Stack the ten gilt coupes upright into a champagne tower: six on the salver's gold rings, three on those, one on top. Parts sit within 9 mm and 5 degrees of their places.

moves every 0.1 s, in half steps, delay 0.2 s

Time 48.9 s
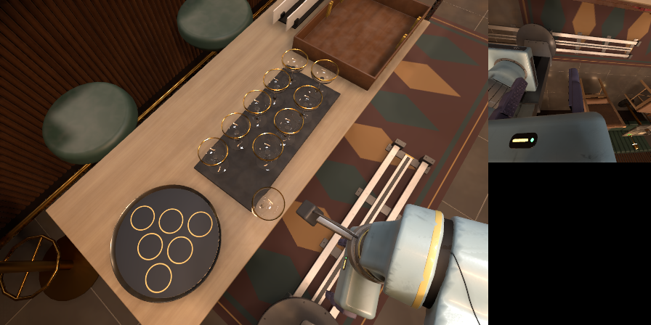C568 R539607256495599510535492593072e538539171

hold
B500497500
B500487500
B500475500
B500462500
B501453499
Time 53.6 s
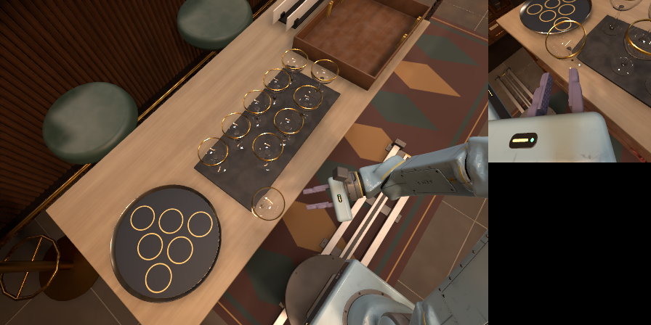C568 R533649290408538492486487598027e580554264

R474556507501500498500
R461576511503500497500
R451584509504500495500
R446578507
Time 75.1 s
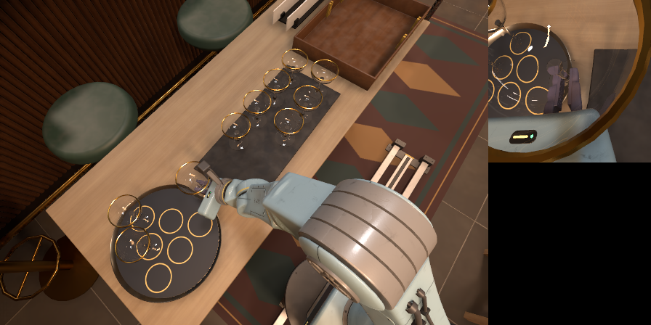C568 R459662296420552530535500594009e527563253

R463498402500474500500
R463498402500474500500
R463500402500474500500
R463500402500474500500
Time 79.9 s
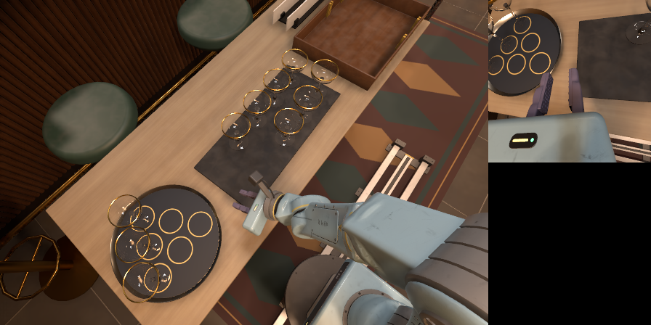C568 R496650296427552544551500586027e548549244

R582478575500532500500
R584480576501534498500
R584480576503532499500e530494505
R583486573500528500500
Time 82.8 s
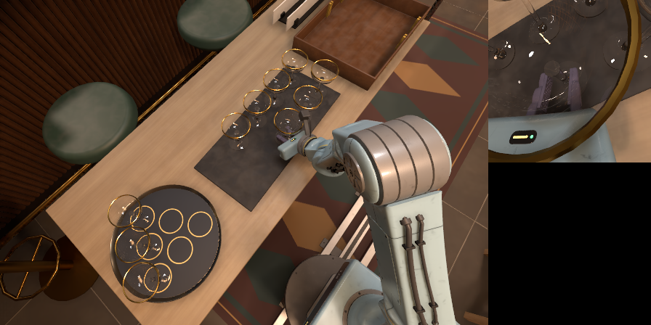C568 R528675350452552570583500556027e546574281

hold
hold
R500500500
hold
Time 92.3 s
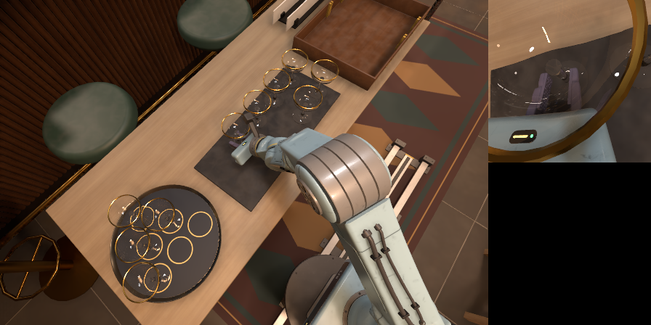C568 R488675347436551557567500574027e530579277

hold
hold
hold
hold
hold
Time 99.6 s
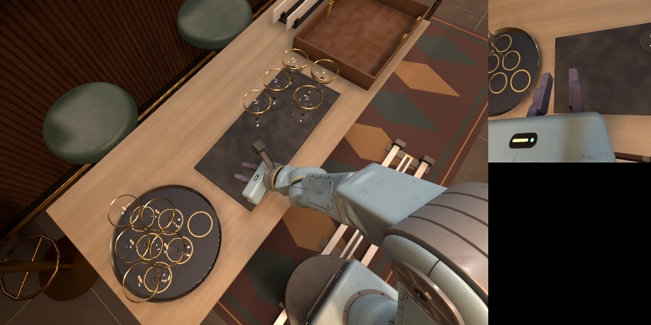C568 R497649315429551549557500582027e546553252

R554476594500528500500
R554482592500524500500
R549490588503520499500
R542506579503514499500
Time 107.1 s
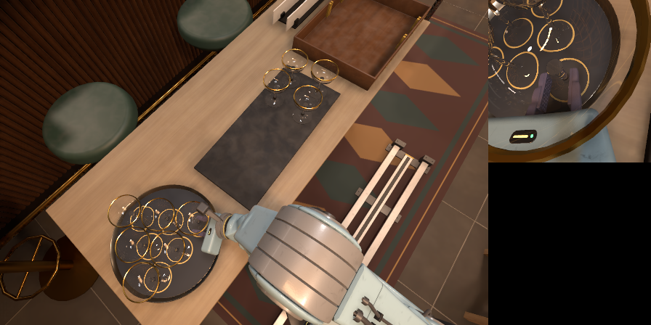C568 R458676278417551522526500597028e515571251

R556480494
R568472492
R574466503
R576466521500504500500
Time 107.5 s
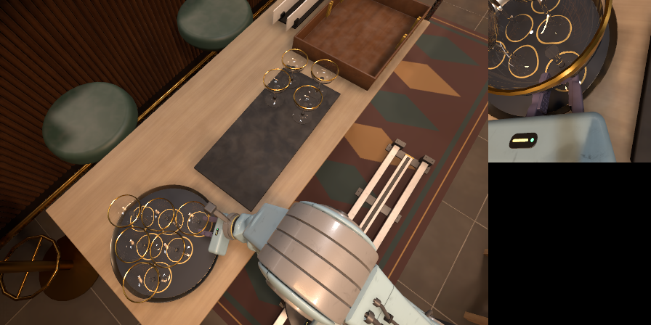C568 R467673277417551522526500597028e521566251

R576466542500510500500
R575466561500514500500
R574468574498522499500
R573468576500526500500
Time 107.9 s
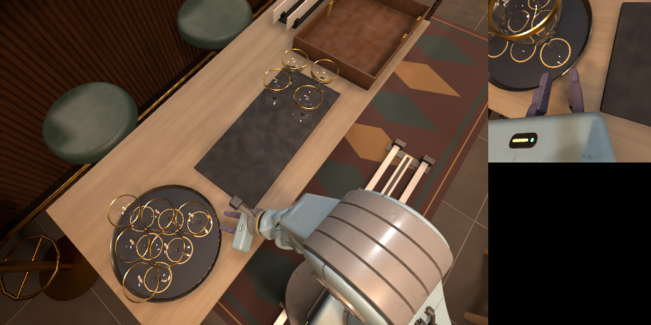C568 R484665283418551526530500595028e534559253

R573468576500528500500
R573470576500530500500
R573470576500532500500
R575468577500532500500
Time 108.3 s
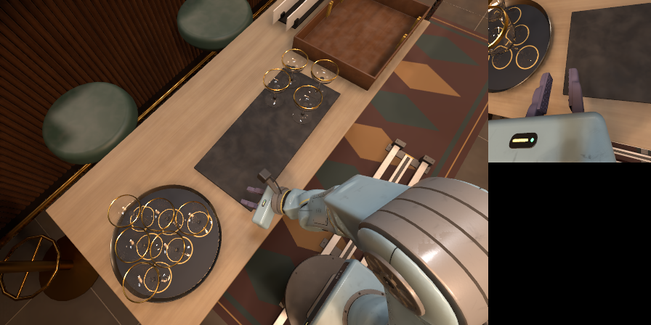C568 R500658300424551541548500588028e544554253

R573470576500530500500
R575470577501530498500
R576472575501530498500
R576470575500530500500e532492502
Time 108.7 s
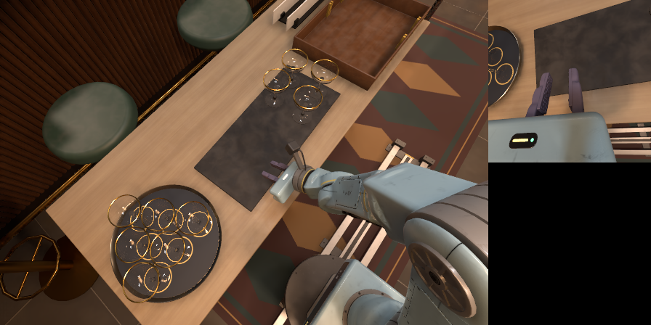C568 R515652314434551556565501576028e550552253

R578472575500530500500
R576476575500530500500
R576482575500528500500
R576490575500522500500
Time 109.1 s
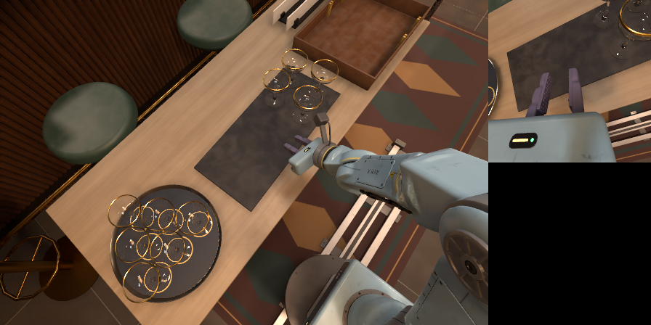C568 R534645332451551570582500557028e557550253

R561506564500514500500
R545518550500508500500
R524516527
hold
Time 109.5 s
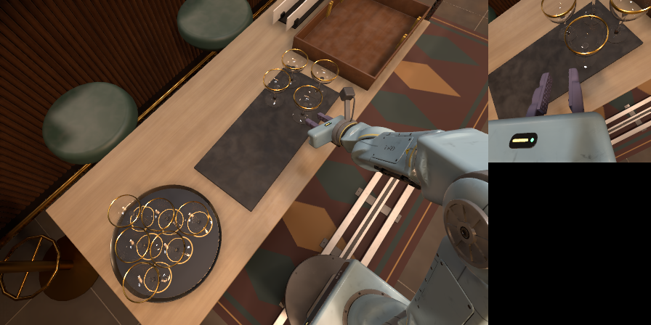C568 R548644346461551576589501545028e559553259

R500500500
hold
R499504502
R503528508
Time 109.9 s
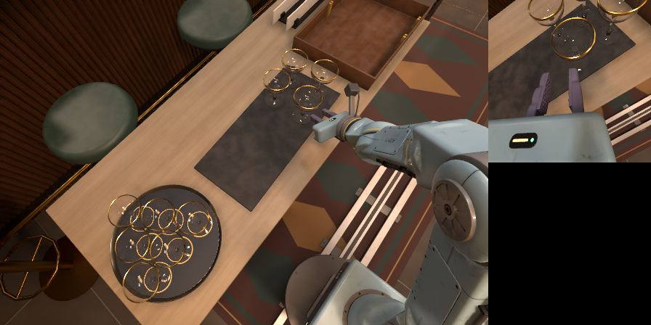C568 R551646350462551577590501544028e559555263

R506556517
R507578526
R507586533
R499578540e484564569
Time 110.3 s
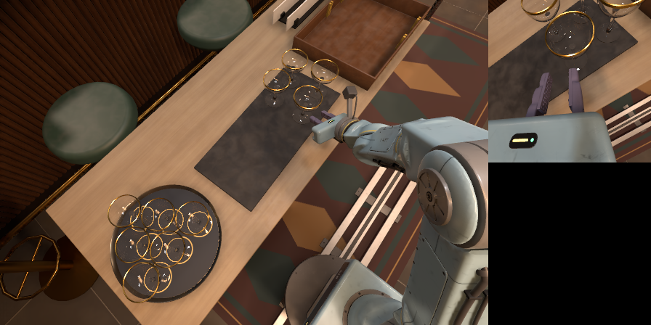C568 R552654352462551577590501544028e556562272

R489564545e485558556
R483542545e485546539
R478530545e485536528
R476520540e486528520
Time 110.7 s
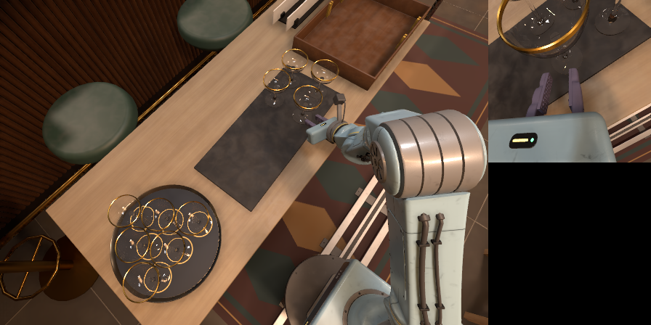C568 R551670361462551577590500544028e553575285

R478514530e489520513
R483506521e491514507
R488504515e494508504
R493502508e497504501
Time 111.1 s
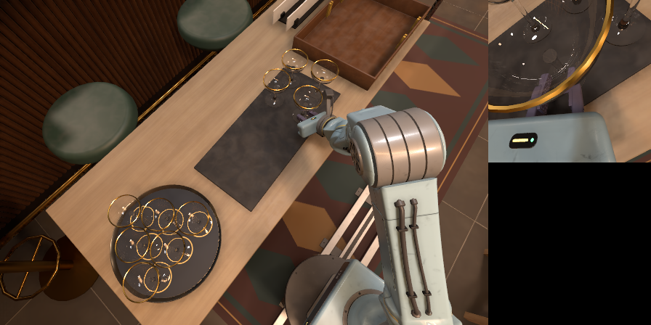C568 R546674369462551577590501544028e550579288

Re498500499
hold
R500500500501502498472
R500500500
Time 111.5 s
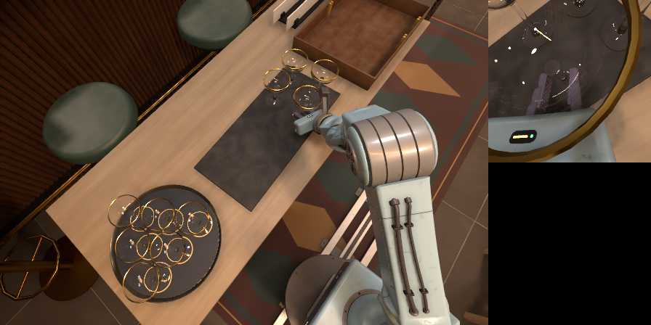C568 R545674371462551577590500544028e550580289

R500500500500500500500
hold
hold
hold
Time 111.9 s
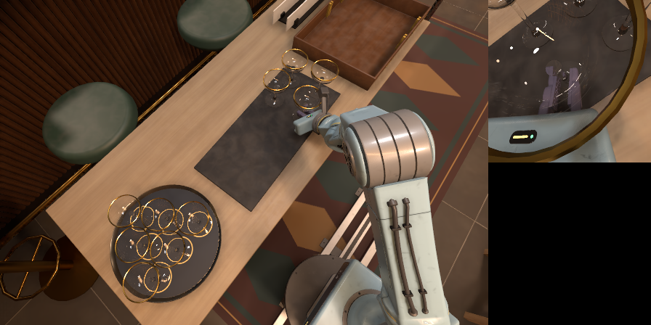C568 R545675371462551577590500544009e549581288

hold
hold
R498474499
R495450496
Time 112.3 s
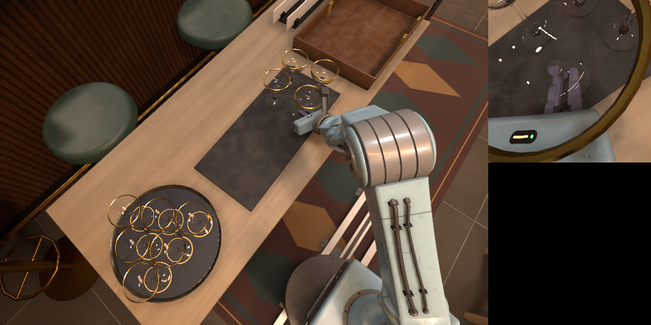C568 R545675371462551577590500544008e549581288

R481440484500498500500
R462450470500496500500
R440456455500492500500
R426462443500488500500
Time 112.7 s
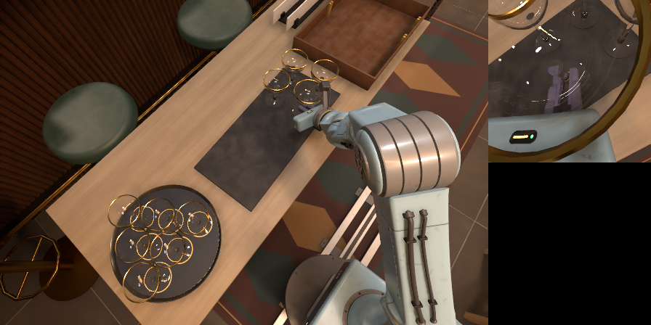C568 R540664367461551577589500545008e549572281

R418470436500482500500
R415476432500478500500
R414478434500476500500
R414480434500474500500e496476466
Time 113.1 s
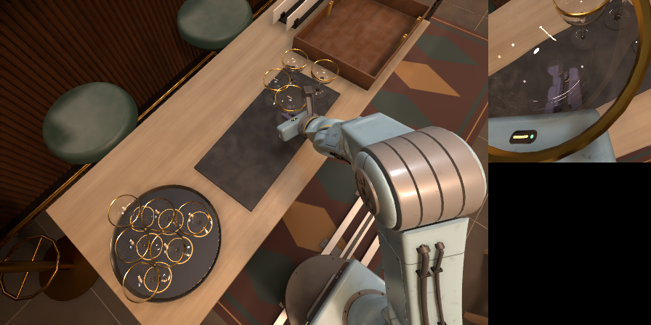C568 R523657354452551571583500556008e545564270

R413480432499474502500
R415480432499474502500
R413480432500472500500
R415480432500472500500
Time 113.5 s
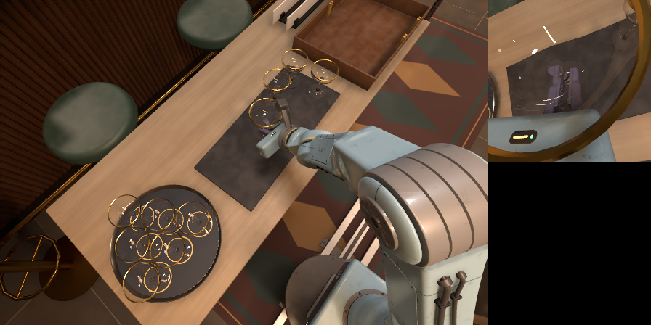C568 R504653340439551561571500571008e543560262

R413480432500474500500
R415480432500474500500
R415480432500474500500
R415480432500474500500
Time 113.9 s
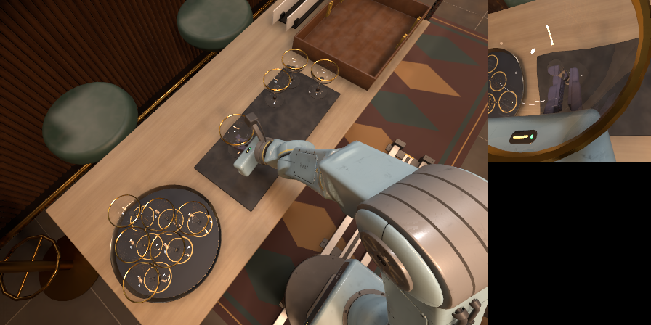C568 R485648325428551547555500583008e540557256

R415480431499474502500
R417480431499474502500
R417480433500474500500
R415480431500474500500
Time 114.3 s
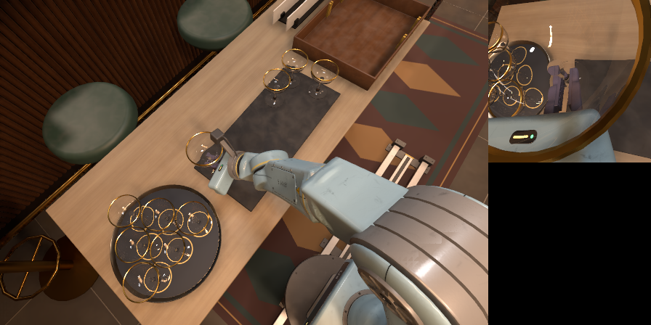C568 R467644310420551532538500593008e538556251

R415480431500476500500
R418484434500478500500e483506493
R415486431500482500500e480508492
R420488435500488500500
